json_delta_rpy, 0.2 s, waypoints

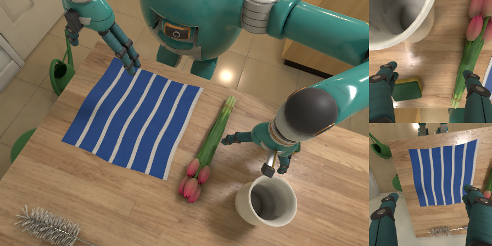R 437 -43 200, 0 0 -100, 0 100 0, 126, tips 0 -75 146, 12 74 147, -12 74 147. L 458 358 79, 0 0 -100, 0 -100 0, 126, tips 0 75 145, 12 -74 147, -12 -74 147. Base. Camera 688 223 614, -39 -9 -92, -40 91 8

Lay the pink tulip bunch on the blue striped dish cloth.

{"right": {"position": {"x": 0.2, "y": 0.1, "z": -0.1}, "grip": 0.98, "thumb": {"thumb_x": 0.0, "thumb_y": 6.0, "thumb_z": 0.0}, "index": {"index_x": 0.0, "index_y": -6.0, "index_z": 0.0}, "middle": {"middle_x": 0.0, "middle_y": -6.0, "middle_z": 0.0}}, "left": {"position": {"x": 0.4, "y": -9.2, "z": 4.0}, "grip": 0.98, "thumb": {"thumb_x": 0.0, "thumb_y": -7.0, "thumb_z": 0.0}, "index": {"index_x": 0.0, "index_y": 7.0, "index_z": 0.0}, "middle": {"middle_x": 0.0, "middle_y": 7.0, "middle_z": 0.0}}, "base": {"forward": 0.1, "left": 0.1, "turn_left": 0.0}}
